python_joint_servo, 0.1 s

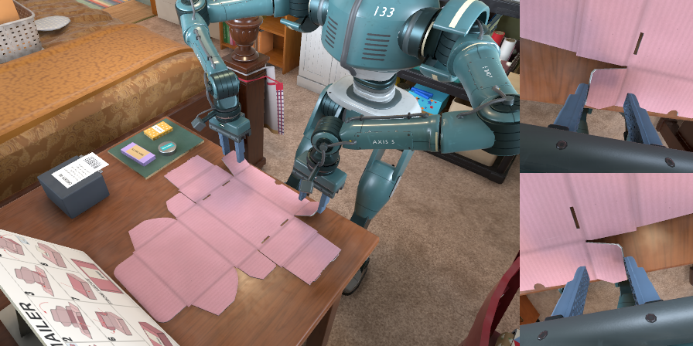R joints 84 41 -100 106 84 -74 66, 425 -143 52, -2 7 -100, 0 -100 -7, 45. L joints 91 37 -109 107 87 -68 71, 422 124 52, 0 -8 -100, 2 -100 8, 45. Torso joints 380. Base. Camera 969 447 724, -54 -49 -68, -67 74 0
right.servo_j([1.465, 0.719, -1.749, 1.857, 1.468, -1.295, 1.146])
right.gripper.move(0.045)
left.servo_j([1.582, 0.652, -1.898, 1.865, 1.519, -1.188, 1.231])
left.gripper.move(0.045)
torso.move(0.380)
base.move(0.000, 0.000, 0.000)

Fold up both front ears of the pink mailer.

right.servo_j([1.470, 0.754, -1.751, 1.872, 1.482, -1.275, 1.116])
right.gripper.move(0.044)
left.servo_j([1.596, 0.686, -1.911, 1.885, 1.532, -1.162, 1.206])
left.gripper.move(0.044)
